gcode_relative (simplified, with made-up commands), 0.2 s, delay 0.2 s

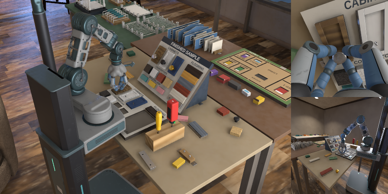R 366 212 53, 0 0 -100, -95 -32 0, 24, tips 0 -21 157, 21 0 157, 0 22 157, -22 0 157. Base. Camera -657 -1077 1137, 57 59 -58, 71 -70 -1

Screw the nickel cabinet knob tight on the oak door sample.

G91 G1 X0.0 Y0.0 Z0.0 A0.0 B0.0 C8.4 S22.9
M100 (thumb) 0.0 -11.6 4.6
M100 (index) 16.4 0.0 7.9
M100 (middle) 0.0 16.4 7.9
M100 (ring) -15.0 0.0 7.4
